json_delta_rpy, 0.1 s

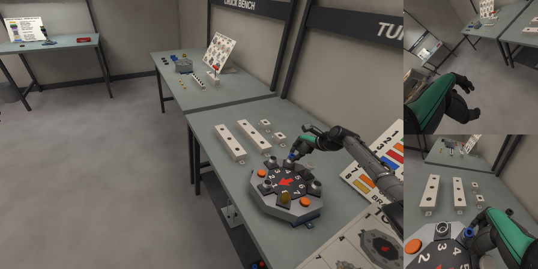R 615 -432 120, 3 35 -94, 96 -27 -7, 9, tips 15 30 124, 15 64 125, 7 45 63, -10 43 56, -22 41 51. L 455 406 448, -1 0 -100, -100 -1 1, 43, tips 15 -17 125, 24 -76 125, 6 -76 125, -10 -41 66, -22 -39 59. Base. Head -6 38. Camera 87 -9 680, 78 -8 -62, -10 -99 0

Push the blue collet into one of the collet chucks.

{"right": {"thumb": {"thumb_x": 0.0, "thumb_y": -2.2, "thumb_z": 0.0}, "index": {"index_x": 0.0, "index_y": 2.1, "index_z": 0.0}}}
